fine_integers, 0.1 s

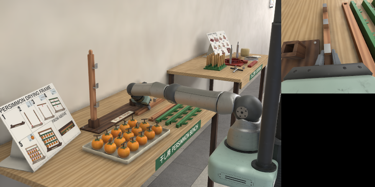R 734 -397 17, -1 -71 -71, -100 1 0, 23. Base. Camera -226 1328 714, 48 -83 -29, -86 -50 0
73356,-39678,1703,17503,-17661,7199,2348,0,0,0

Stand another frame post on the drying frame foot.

73319,-39723,1972,17497,-17655,7201,24,-8,-1,0
